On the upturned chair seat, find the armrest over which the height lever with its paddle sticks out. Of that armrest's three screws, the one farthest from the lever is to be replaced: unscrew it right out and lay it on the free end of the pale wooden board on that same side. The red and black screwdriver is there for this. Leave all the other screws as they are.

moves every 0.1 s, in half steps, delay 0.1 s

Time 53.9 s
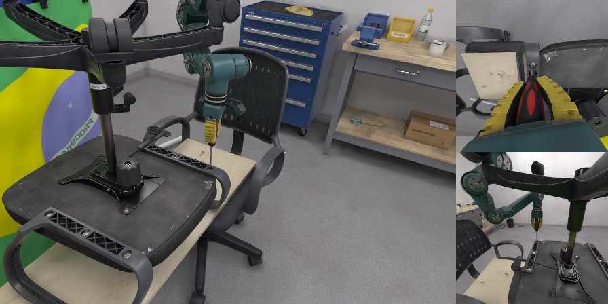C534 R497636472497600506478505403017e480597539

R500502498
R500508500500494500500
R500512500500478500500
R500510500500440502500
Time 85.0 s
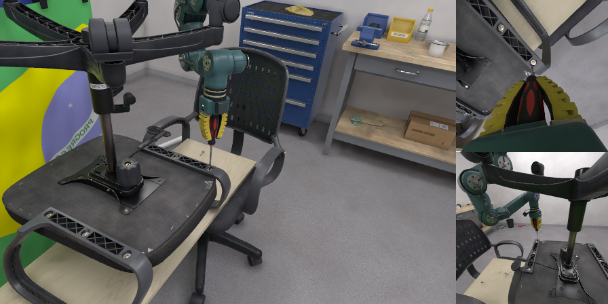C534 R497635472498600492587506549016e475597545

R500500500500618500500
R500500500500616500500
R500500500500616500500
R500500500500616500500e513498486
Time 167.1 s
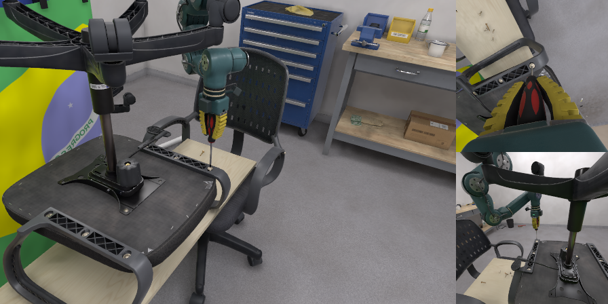C534 R497634473500600500590500457017e478599542

R500500502500384500500
R500500500500384500500
R500498500500384502500
R500498500500384502500
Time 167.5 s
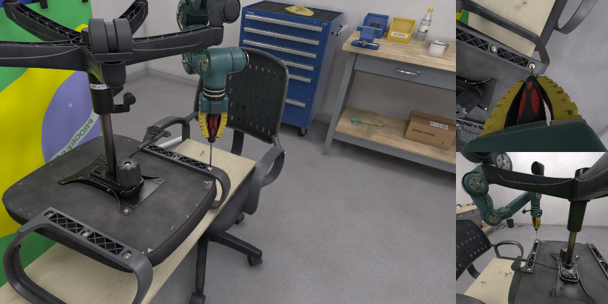C534 R497634473500600500595500532017e478599542

R500500500500384500500
R500500498500384500500
R500500500500384500500
R500500500500384500500
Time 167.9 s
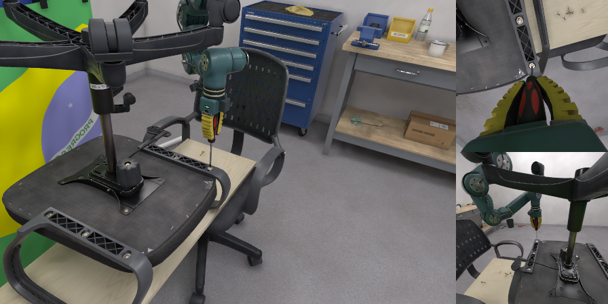C534 R497634473500600500524500597017e478599542

R500500500500384500500
R500498500500384500500
R500498500500384500500
R500500500500384500500
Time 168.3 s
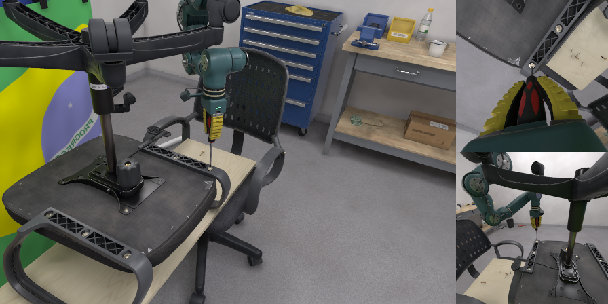C534 R497633473501600500440500580017e479599542

R500500500500392500500
R500500500500434500500
R500500500500478500500
R500500500500496500500
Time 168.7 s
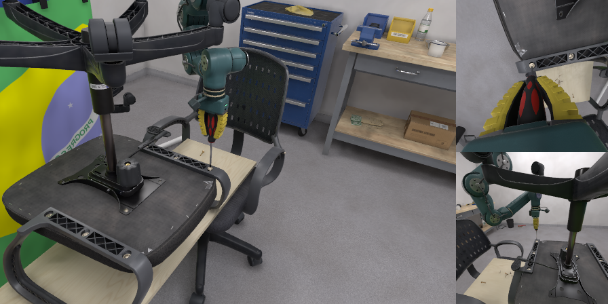C534 R497634473500600500408500540017e479599541

hold
hold
R500506500498508500500
R500514500498522500500
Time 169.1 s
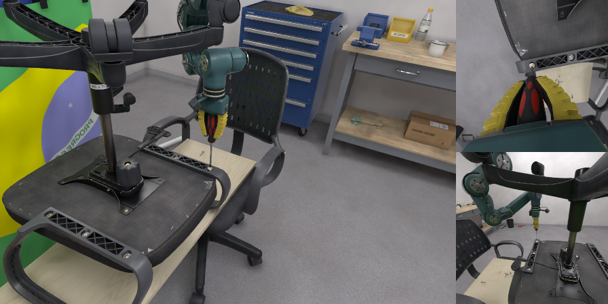C534 R497634473501600500409501541017e479599542

R500510500500560500500
R500508500500598500500
R500508502500614500500
R500510500498616500500
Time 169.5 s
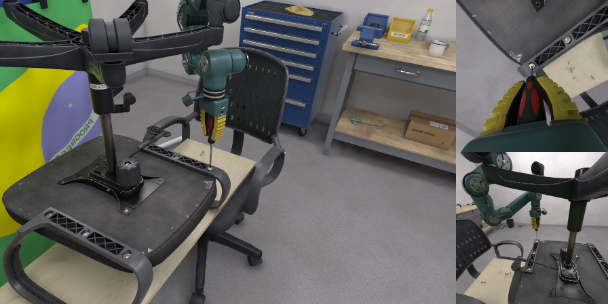C534 R497634473500600500442500581017e479599542

R500508500500616500500
R500508500500618500500
R500508502500618500500
R500506502500618500500
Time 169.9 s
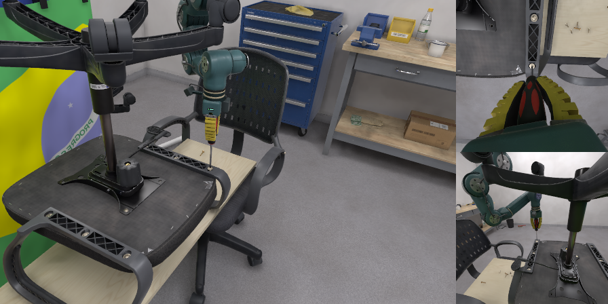C534 R497635473500600499537500593017e478599542

R500506502500616500500
R500506502500616500500
R500506502500618500500
R500506500500618500500
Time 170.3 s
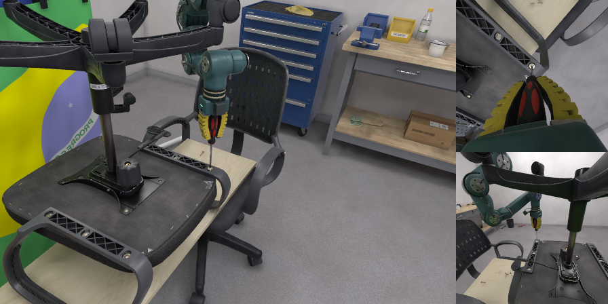C534 R497635473500600499592501540017e478599542

R500506500502616500500
R498506502500616500500
R500506502500616500500
R500506502500618500500
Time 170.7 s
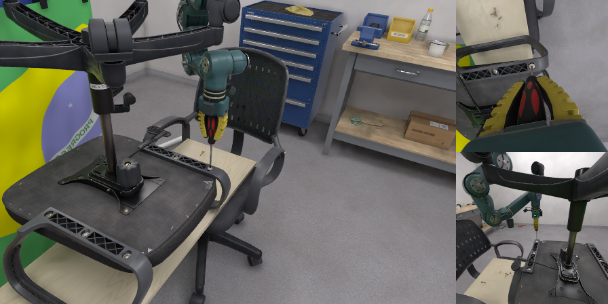C534 R497635473499600500583500444017e478600542

R500506502500618500500
R500506502500616500500
R500506502500616500500
R500506500500616500500
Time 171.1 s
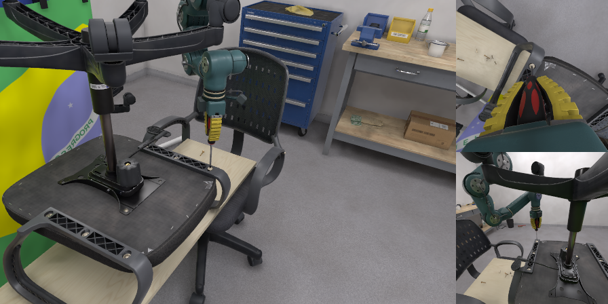C534 R497635473500600500508500400017e479600542

R500506502500616498500
R500506502500602498500
R502506500500524500500
R502506500500438500500
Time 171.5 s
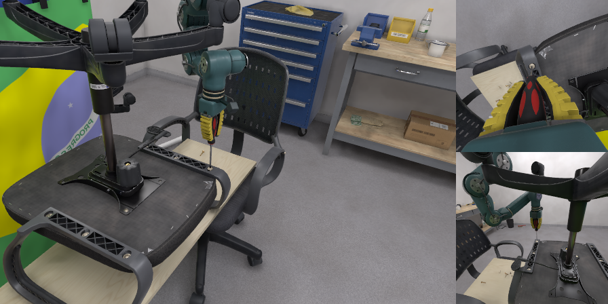C534 R497635473500600500452500413017e479600542

R500506500500396500500
R500506502500384500500
R500506502500382500500
R500506502502382500500
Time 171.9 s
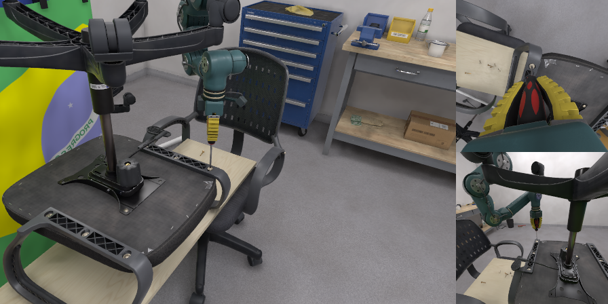C534 R497635473500600500532500405017e478600542

R500506500502382500500
R500506500500380500500
R500506502500380500500
R500506502500382500500
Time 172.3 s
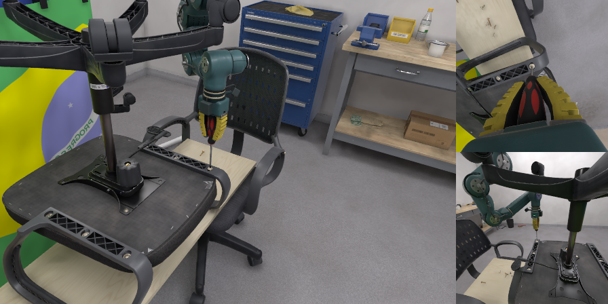C534 R497635473500600500589500455017e479600541

R500506500500382500500
R500506500500380500500
R500506502500380502500
R500506502500382502500
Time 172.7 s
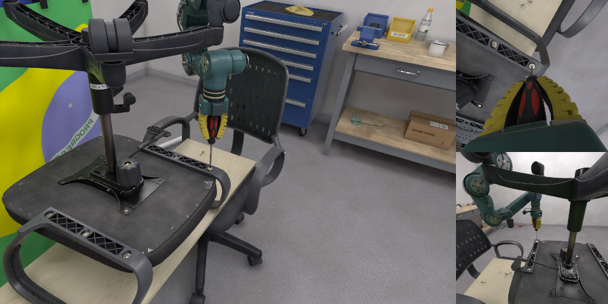C534 R497635473500600499586501552017e478600542

R500506500500382500500
R498506500500382500500
R500506500500382500500
R500506500500380502500
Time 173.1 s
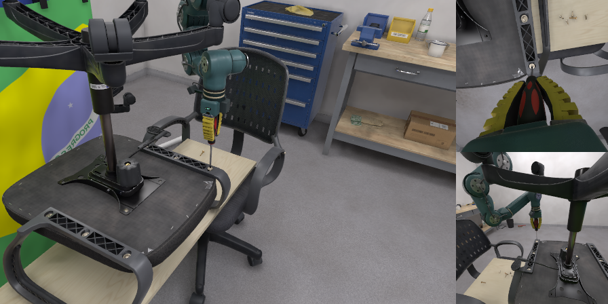C534 R497635473500600500514500599017e478600542

R500506500500380502500
R500506500500382500500
R498506500498382500500
R500506502498380500500
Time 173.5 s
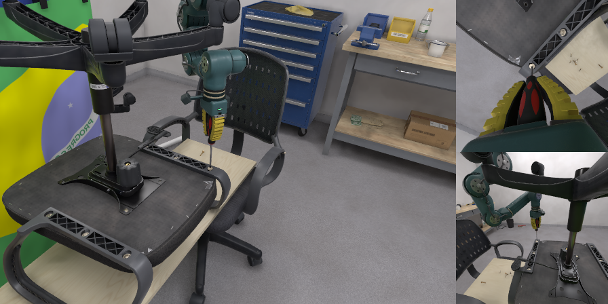C534 R497635473500600500431500573017e479600542

R500506500500380500500
R500506500500390500500
R500506500500432500500
R500506500498474500500
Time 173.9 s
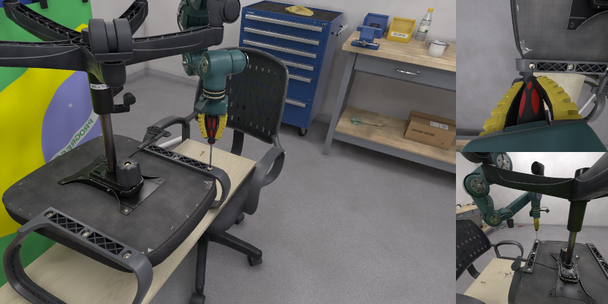C534 R497635473500600500400500508017e479600542

R500506500e499486506
Re499486506
hold
hold
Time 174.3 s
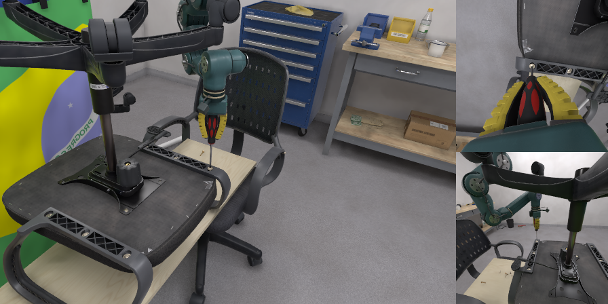C534 R497635473500600500400500505017e478599542

R500498500500508500500
R500492500500522500500
R500492500500558500500
R500496500500596500500
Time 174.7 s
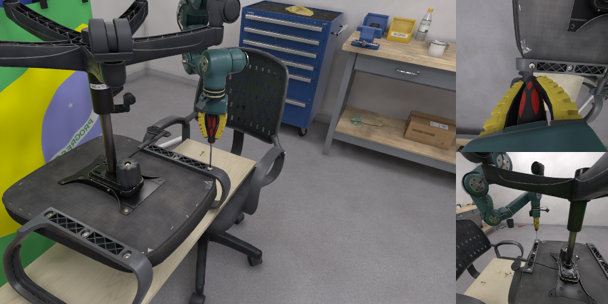C534 R497634473500600500404500528017e479599542

R500498500500610500500
R500498500500612500500
R500498498500614500500
R500500498500614500500
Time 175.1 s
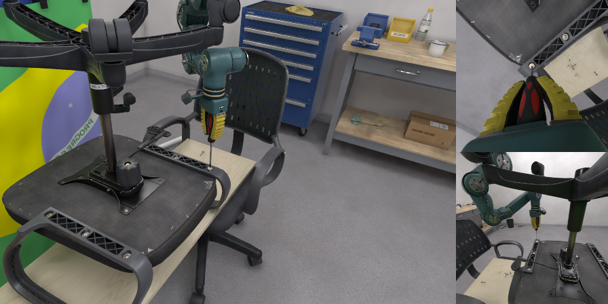C534 R497634473500600500458500591017e478599542

R500500500500614500500
R500500502500614500500
R500500500500614500500
R500500500500616500500
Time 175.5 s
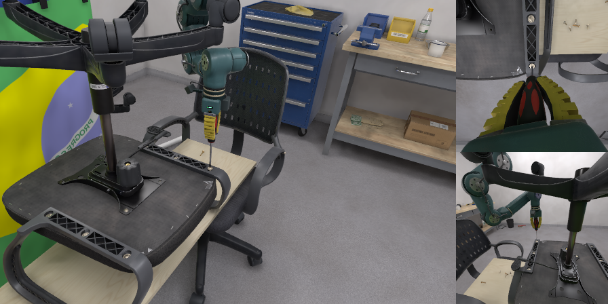C534 R497634473500600499542501591017e478599542

R500500500500616500500
R500500500500614500500
R500500500500614500500
R500498500500614500500
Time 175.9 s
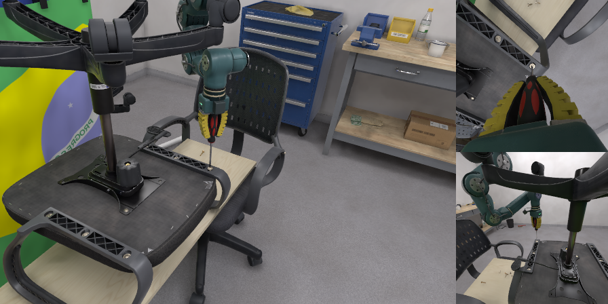C534 R497634473499600500597501525017e478599542

R500498500500614500500
R500500500500614500500
R500500500500614500500
R500500500500614500500
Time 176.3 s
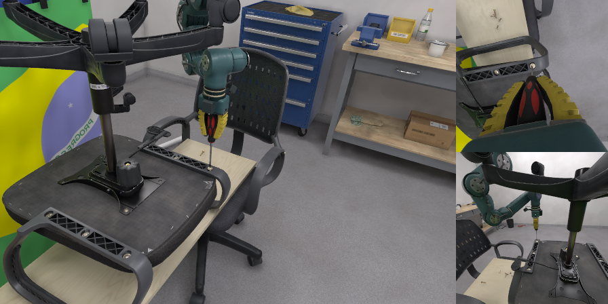C534 R497634473499600501581501442017e479599541

R500500500500616500500
R500500500500616500500
R500500500500614500500
R500500500498606500500
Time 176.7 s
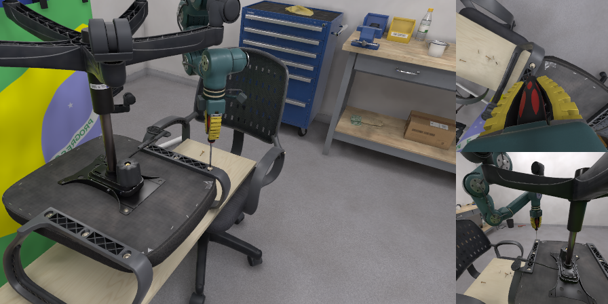C534 R497634473500600501518501402017e479599541

R500498500498566500500
R500498500500522500500
hold
R500500500500500500500
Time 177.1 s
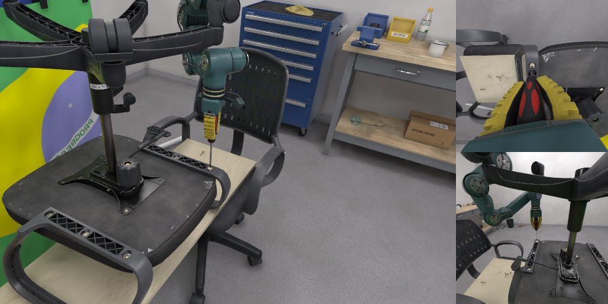C534 R497634473500600501478501403017e479599541

R500502500
R500508500500492500500
R500512500500478500500
R500508500500440500500
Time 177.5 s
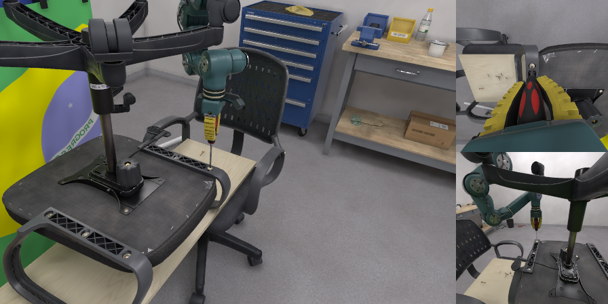C534 R497635473500600500485500401017e479599542

R500506500500402500500
R500506502500386500500
R500506502500384498500
R500506502500382500500
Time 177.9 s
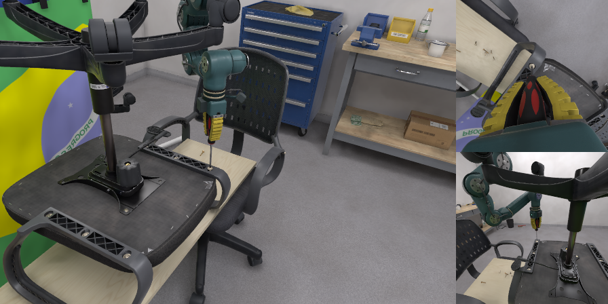C534 R497635473500600500561500420017e479599542

R502506502500382500500
R500506500502382500500
R500506500502382500500
R500506502500382500500
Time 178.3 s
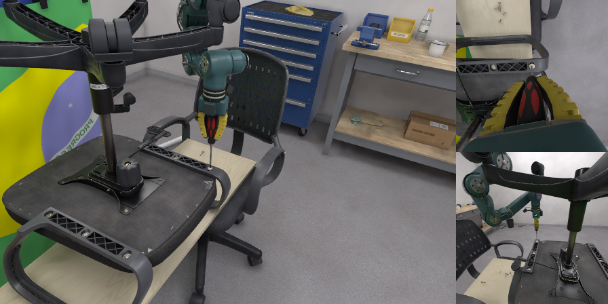C534 R497635472500600500600500497017e479600541

R500506502500382500500
R500506502500382500500
R500506502500382500500
R500506502500382500500
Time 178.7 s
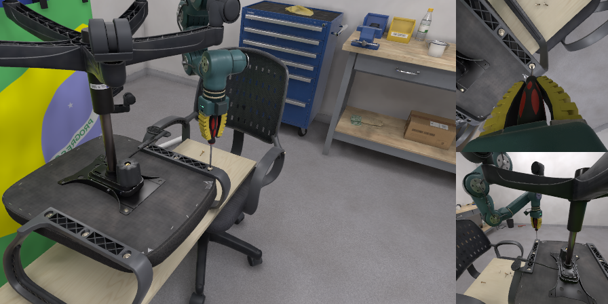C534 R497635473500600500565500576017e478600542

R500506502500382502500
R500506502500382502500
R500506500500382500500
R498506500500382500500
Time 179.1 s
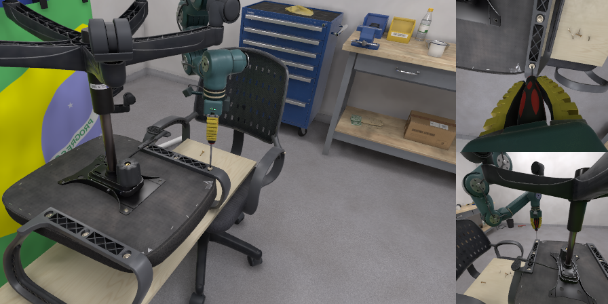C534 R497635473500600500482500598017e478600542

R500506500500382500500
R500506502500382500500
R500506502498382500500
R500506502498382500500
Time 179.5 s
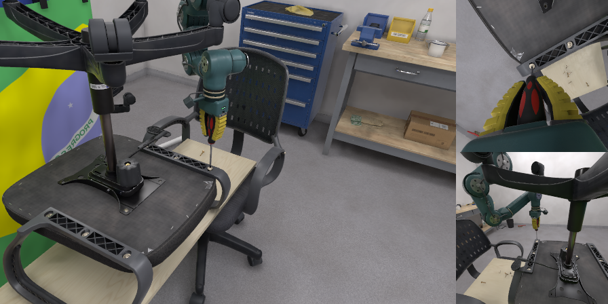C534 R497635473500600500412500547017e478600542

R500504500500390500500
R500502500500426500500
R500496500500466500500
R500492500500488500500
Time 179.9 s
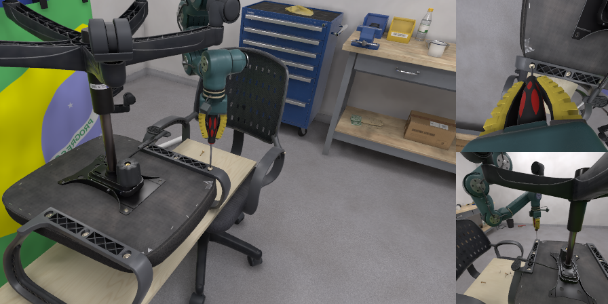C534 R497634473500600500400500493017e479600542

R500490498
R500494500
hold
hold
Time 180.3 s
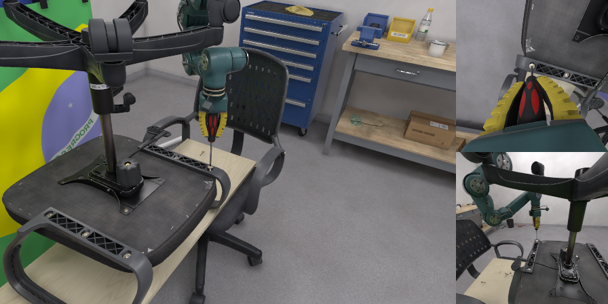C534 R497633473500600500400500492017e479600541

hold
R500498500500524500500
R500498500500552500500
R500496500500580500500
R500496500500600500500
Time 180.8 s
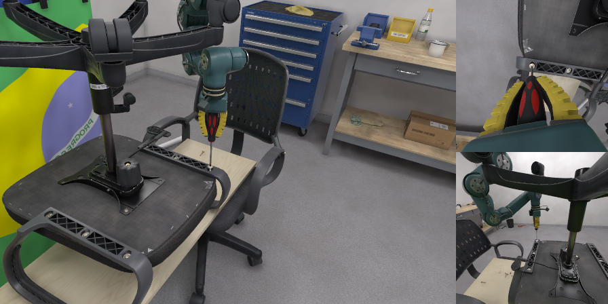C534 R497633473500600500402501519017e479599541

R500498500500608500500
R500496500500612500500
R500496500500612500500
R500496500500610500500
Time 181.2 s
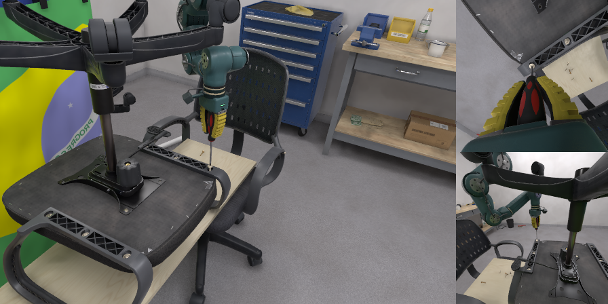C534 R497632473500600499439501579017e479599542

R500496500500612500500
R500496500502612500500
R500496500500612500500
R500498500500610500500
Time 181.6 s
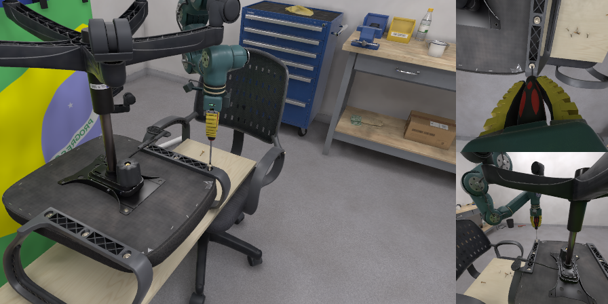C534 R497631473499600500530500595017e478597541

R500500500500600500500
R500498500498586498500
R497492508495558495500
R492488513489530492500
